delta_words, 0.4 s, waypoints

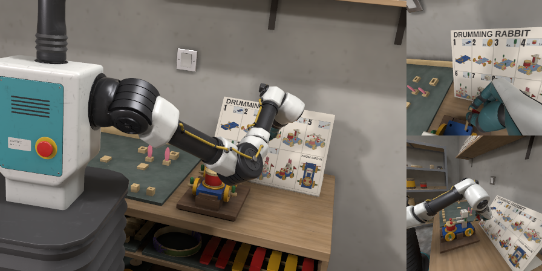R 188 501 1485, -67 74 8, 31 18 93, 0, tips 16 38 125, 17 54 126, 6 45 63, -10 43 56, -22 42 51. Base. Camera 690, 3 32 95, 100 -9 0

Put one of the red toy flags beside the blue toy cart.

R down 13 ccw 1 open 1t502510497i501490496m500500500r500500500l501500500
